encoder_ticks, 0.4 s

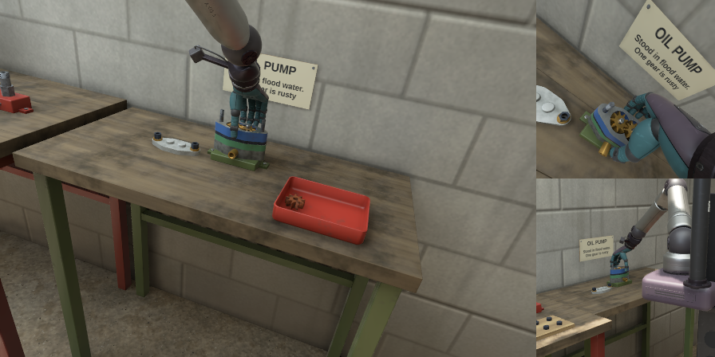R joints 59 56 27 79 7 21 -49, 575 -357 87, -1 1 -100, 100 -9 -1, 73, tips 15 2 124, 21 91 125, 4 90 126, -13 90 122, -28 95 107. Torso joints 698. Base. Camera -213 -498 389, 88 6 -47, 14 -98 14
2718,2681,2355,2945,2128,2284,1493,73,15,2,124,21,91,125,4,90,126,-13,90,122,-28,95,107,698,0,0,2048

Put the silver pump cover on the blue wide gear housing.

2687,2572,2338,3013,2141,2290,1556,70,15,4,124,21,89,125,4,89,126,-13,90,122,-28,91,108,698,0,0,2048
